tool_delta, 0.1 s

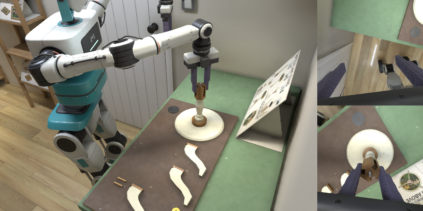R 129 629 895, 0 100 0, 95 0 30, 42. L 10 553 1279, 0 100 0, -14 0 -99, 128. Base. Camera 1652, -5 62 78, 100 8 0

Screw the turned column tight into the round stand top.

R501501503500500552490 L500500500 B500500500
